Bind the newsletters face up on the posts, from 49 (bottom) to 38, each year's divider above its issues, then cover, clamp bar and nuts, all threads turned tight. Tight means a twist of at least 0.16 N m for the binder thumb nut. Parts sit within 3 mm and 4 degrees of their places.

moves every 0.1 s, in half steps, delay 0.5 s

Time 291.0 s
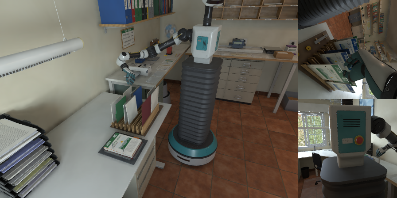C530 R449651579488582444595493471014t515533624i521561625m504561625r487562622l473564609e500601646

R501508502
R501504502
hold
hold
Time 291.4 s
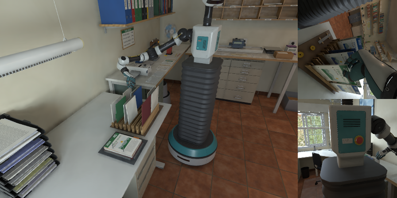C530 R449659579489582443595493471014t515533624i521561625m504561625r487562622l473564609e501604642

hold
hold
Rt500503500i500496500m500496500r500495500l500495500
hold
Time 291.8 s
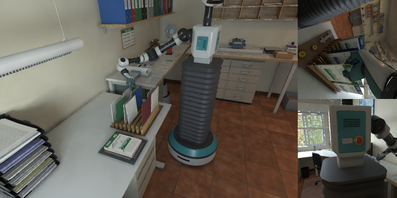C530 R448662579489582443595493471014t515533624i521561625m504561625r487562622l473564609e501605639

Rt500503500i500496500m500496500r500495500l500495500
Rt500503500i500496500m500496500r500495500l500495500
Ri500496500m500496500r500495500l500495500
Rt500503500i500495500m500496500r501495500l500496500
Rt500501500i500495500m500495500
Rt501506498i500497498m500499499l500498500
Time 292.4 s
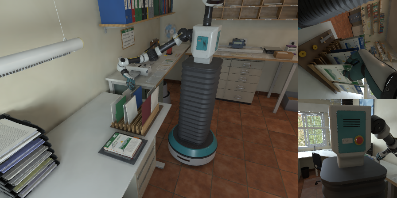C530 R448662579489582444595493471009t515535624i521558625m504559625r487558622l472560609e501605639

Rt502520492i499492496m500497498r500497498l500498500
Rt504532484i499486492m500494496r500495498
Rt504533483i499484492m501493496
R504490500i499483492m501491496r501494498l500499500
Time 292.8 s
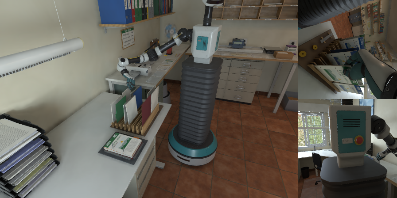C530 R448662579489582444595493471002t515537624i521554625m504554625r487553622l472554609e501605639

R504482500r502493497
R503466501501498502500
R503448501501496506500i502482492
R503426501502494511500
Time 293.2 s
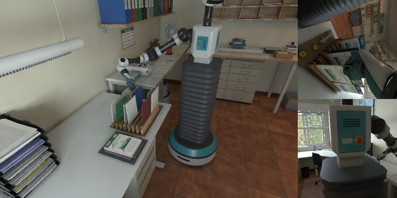C530 R448662579489582444595493471000t515539623i521553625m504553625r487552622l472552609e501605639

R505410501502494511500
R507396500502494511500
R508386498502494511500t501531484m500493496r500497498
R509376495
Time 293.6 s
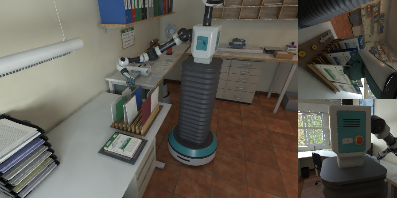C530 R448660579489582444596493471000t515539623i517552624m504552625r488552622l472551609e501604640

R510370497502496503500
R510366497
R511368496
R513380495499500498500
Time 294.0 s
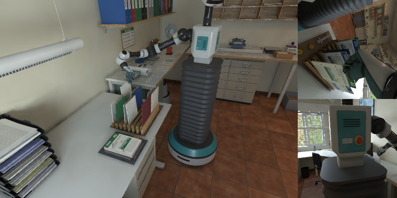C530 R448644579486582445597501475000t518540623i522553625m505551625r488549621l472551609e499598649

R518390492497500495500
R533410481496500486500
R549432469496498474500
R567450456497496460500t500530484i497480490
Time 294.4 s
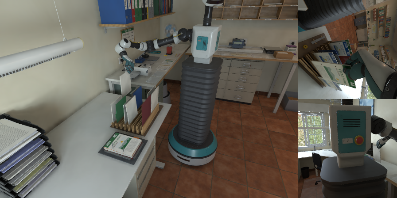C530 R449620578484582446597505478000t517540623i522553625m504552625r488550621l472551609e495587653

R583458448498496450500
R592460448500492444500
R597460452502490445500
R594468459507490452500
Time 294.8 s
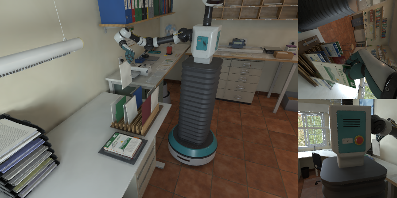C530 R453599577487582445598500478000t517540623i522553625m504552625r488550621l472551609e493581651

R596480462510494462500t499530485
R594504466515500477500
R598526470516504491500
R603548474515508503500
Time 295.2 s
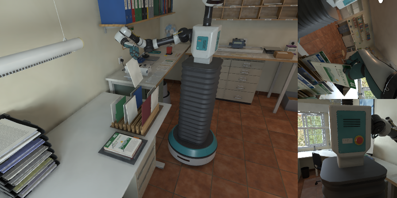C530 R469590567514582444594470481000t517540623i522553625m504552625r488550621l472551609e493585644

R609558480514508508500
R602556488510506508500
R590544496506504506500
R569532499503502505500
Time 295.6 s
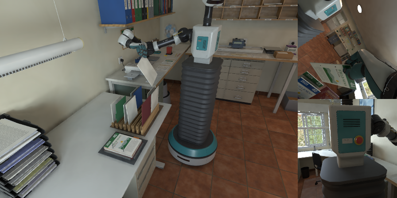C530 R487587559538578450584448482000t517540623i522553625m504552625r488550621l472551609e494590640

R547518500t498530484m501492495r500498499
R525508499501500502500
hold
hold
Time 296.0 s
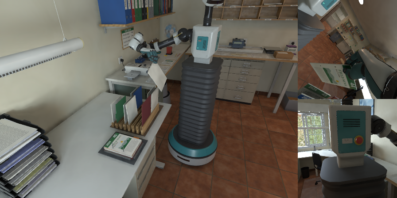C530 R507597555534584457584453473000t517540623i522553625m504552625r488550621l472551609e497594648

hold
hold
hold
R504494500
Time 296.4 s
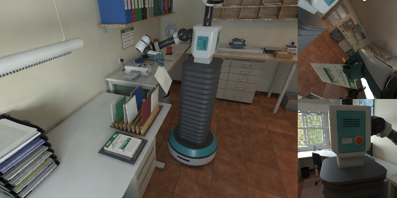C530 R517602555531585458585455471000t517540623i522553625m504552624r487550621l472551609e498595652

R507494500
hold
Rt497529485i497479489m500492496r501497499
hold
